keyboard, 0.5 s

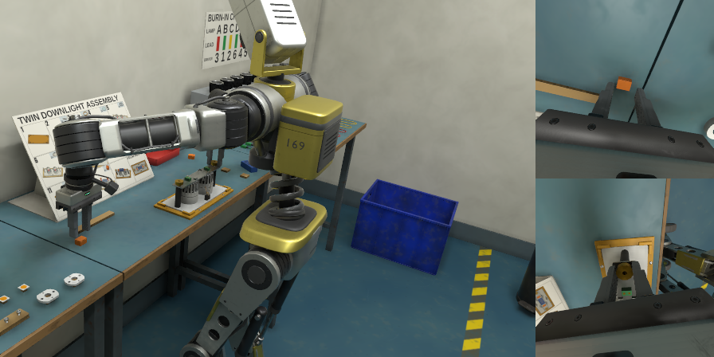R -98 615 1560, 0 100 1, 96 0 -29, 25. L -393 671 1132, 0 100 0, -38 0 -93, 34. Base. Camera 713, 5 38 92, 99 -13 0

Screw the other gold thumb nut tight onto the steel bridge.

R> e15 x25
